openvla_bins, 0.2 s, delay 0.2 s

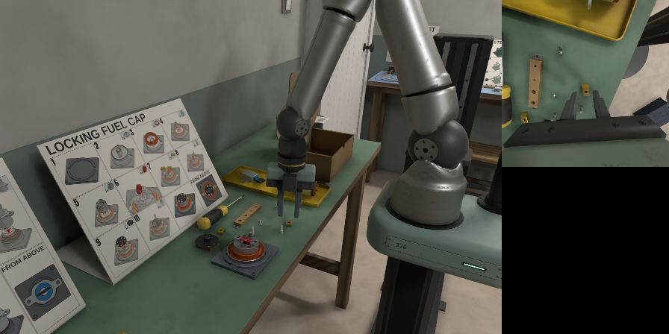R 93 109 964, -1 92 40, 99 7 -14, 28. Base. Camera 1327, 1 -91 -40

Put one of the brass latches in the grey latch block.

128 128 128 128 128 128 65 128 128 128
